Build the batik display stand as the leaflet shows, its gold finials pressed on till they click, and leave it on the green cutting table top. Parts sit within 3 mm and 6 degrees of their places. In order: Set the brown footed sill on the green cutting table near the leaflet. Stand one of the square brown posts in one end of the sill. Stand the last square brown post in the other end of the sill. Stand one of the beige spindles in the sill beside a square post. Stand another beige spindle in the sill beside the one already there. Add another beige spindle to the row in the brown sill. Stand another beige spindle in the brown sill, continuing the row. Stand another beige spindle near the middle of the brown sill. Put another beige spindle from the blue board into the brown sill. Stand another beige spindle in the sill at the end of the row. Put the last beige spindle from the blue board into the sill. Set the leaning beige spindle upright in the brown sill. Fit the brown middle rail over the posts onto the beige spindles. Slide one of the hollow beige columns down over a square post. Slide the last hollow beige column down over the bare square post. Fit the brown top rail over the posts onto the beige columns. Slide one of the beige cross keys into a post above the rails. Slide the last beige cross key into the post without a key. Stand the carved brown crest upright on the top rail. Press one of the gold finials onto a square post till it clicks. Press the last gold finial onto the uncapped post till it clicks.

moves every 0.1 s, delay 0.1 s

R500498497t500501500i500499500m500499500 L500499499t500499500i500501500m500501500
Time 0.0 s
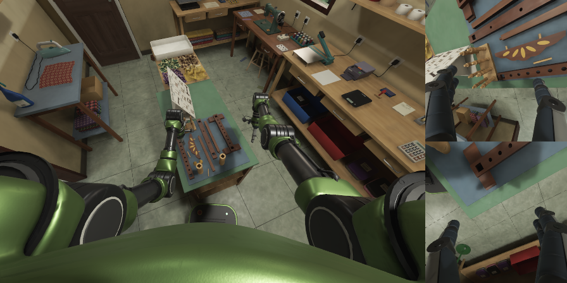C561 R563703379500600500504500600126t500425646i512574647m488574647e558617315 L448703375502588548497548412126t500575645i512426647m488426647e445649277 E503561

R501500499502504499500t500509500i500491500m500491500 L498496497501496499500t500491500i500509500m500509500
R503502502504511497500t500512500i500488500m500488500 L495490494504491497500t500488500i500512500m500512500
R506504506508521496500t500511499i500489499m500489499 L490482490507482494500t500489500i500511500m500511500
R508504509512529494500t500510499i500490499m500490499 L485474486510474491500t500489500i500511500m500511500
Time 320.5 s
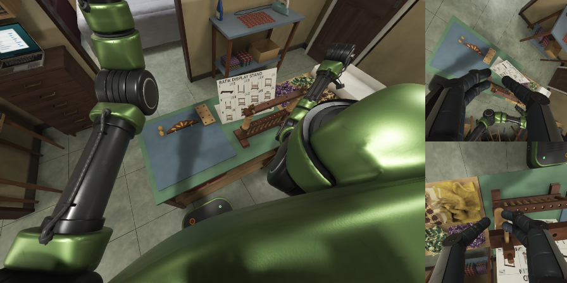C561 R630636394494600499409494458018t500482646i512517647m488517647e578624324 L463522372502592540558466575018t500518646i512483647m488483646e449558310 E474561

hold
R499498499
R499497495
R499496490
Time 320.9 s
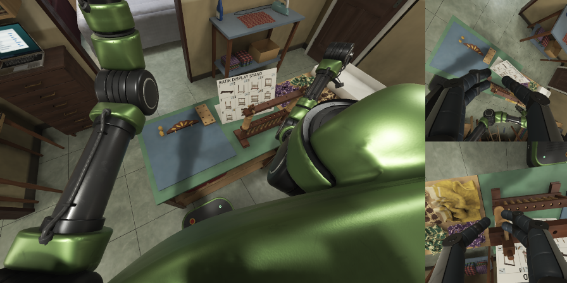C561 R629636395494600499409494458018t500482646i512517647m488517647e578623325 L463522372502592540558466575018t500518646i512483647m488483646e449558310 E474561

R498494487
R497493486
R497494489
hold
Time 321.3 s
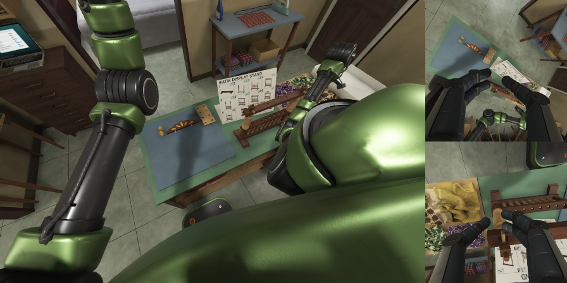C561 R629634392494600499409494458018t500482646i512517647m488517647e578625324 L463522372502592540558466575018t500518646i512483647m488483646e449558310 E474561

hold
R499499498
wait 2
R501488495499499499500t500492500i500508500m500508500
R500477494499497497500t500484500i500516500m500517500
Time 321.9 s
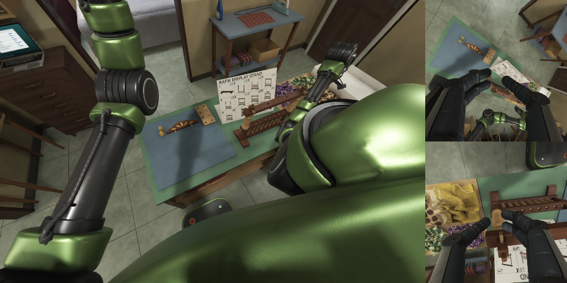C561 R628634391494600499409494458018t500481646i512517647m488517647e578625323 L463522372502592540558466575018t500518646i512483647m488483646e449558310 E474561

R489467507498490492500t500477500i500523500m500524500
R473466523499483487500t500474500i500526500m500527500
R454472537501478487500t500479499i500522499m500521499
R440480541504477490500t500488499m500513499
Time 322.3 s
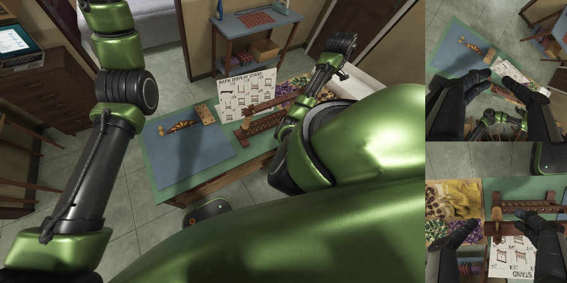C561 R624625395503600497415501448071t500455646i512543647m488544647e576623326 L463521372502592540558466575018t500518646i512483647m488483646e449558310 E474561

R430490538507478495500
R425496532509478498500i500502500
R423501525511479500500
R421502521511479500500
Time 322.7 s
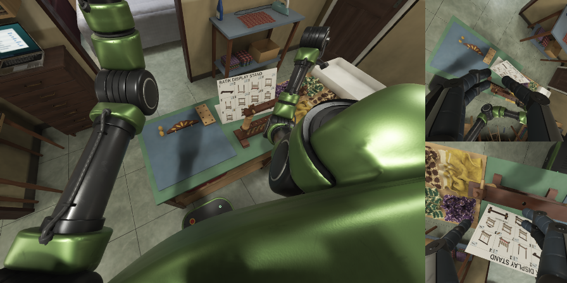C562 R603621407510599506431512429088t500447645i512552646m488552646e566625330 L463522372502592540557466575018t500518646i512483647m488483646e449558309 E474561

R420504518512479500500
R419504517511480500500
R419505516511480499500
R419506516510481499500
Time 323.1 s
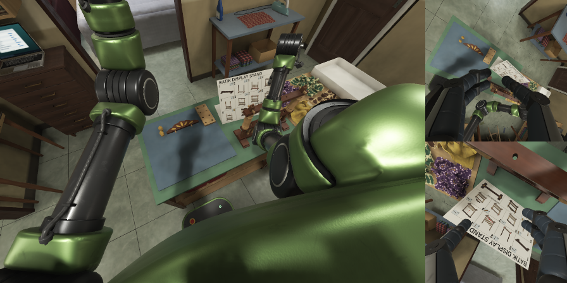C561 R577623414507598521449522417088t500447645i512552647m488552646e554631326 L463522372502592540558466575018t500518646i512483647m488483646e449558310 E474561

R419507516508482499500
R420509517506484499500
R421511519502485500500
R422515521498485501500
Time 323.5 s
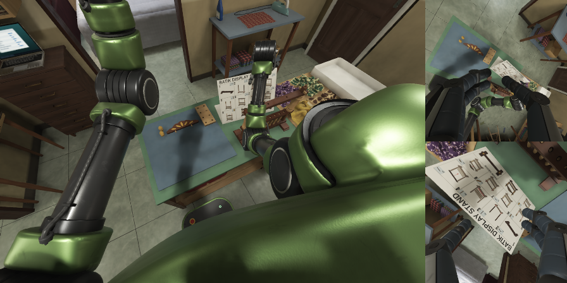C561 R550625420504595530467530410088t500447645i512552647m488552646e543635323 L463522372502592540558466575018t500518646i512483647m488483646e450558310 E474561

R424518524494485504500
R425522526491485505500
R427526525488485506500
R427530521486486506500
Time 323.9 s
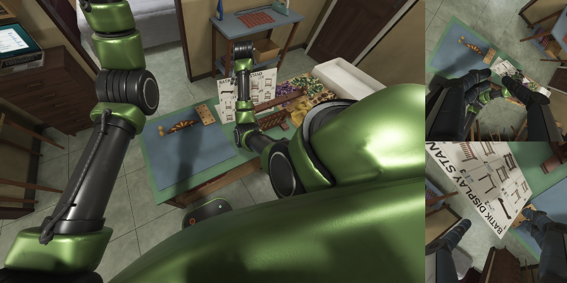C561 R525632428496597523482522404088t500447645i512552647m488552646e535632326 L463522372502592540558466575018t500518646i512483647m488483646e450558310 E474561

R428534514484487506500
R429537505483489505500
R431539493484490504500
R433541482486490504500
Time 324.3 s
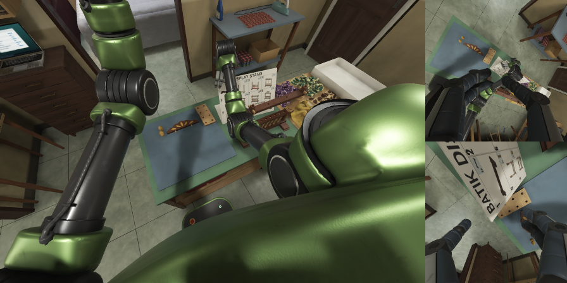C562 R502644432488599504495503400088t500447645i512552647m488552646e527623333 L463522372502592540558466575018t500518646i512483647m488483646e450558309 E474561

R435542472490490503500
R437542466493489502500
R439542462496488501500
R440540460498487501500
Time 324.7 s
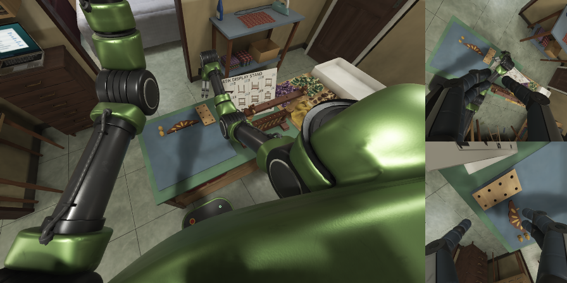C562 R481658423486599491507491401088t500447645i512552647m488552646e519622332 L463522372502592540558466575018t500518646i512483647m488483646e450558309 E474561

R441541458500487500500
R441540458502486500500
R441542457503485499500
R442543457505484498500
